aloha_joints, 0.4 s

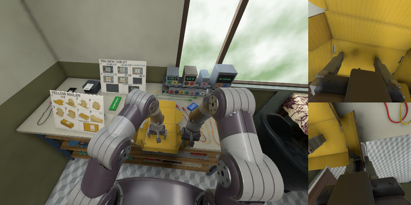R joints -5 21 34 102 7 30 -1, 373 -149 89, -13 5 -99, -1 -100 -5, 31. L joints -23 45 23 90 -2 19 24, 447 28 16, 5 -1 -100, -2 -100 1, 94. Torso joints 675. Base. Camera 23 7 792, 69 7 -72, 10 -100 0
[-0.401, 0.785, 0.398, 1.578, -0.042, 0.326, 0.425, 1.00, -0.084, 0.369, 0.598, 1.785, 0.123, 0.521, -0.025, 0.32, 0.675, 0.000, 0.000, 0.000]

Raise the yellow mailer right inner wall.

[-0.397, 0.803, 0.399, 1.566, -0.036, 0.319, 0.415, 1.00, -0.072, 0.264, 0.510, 1.803, 0.093, 0.696, -0.001, 0.32, 0.675, 0.000, 0.000, 0.000]
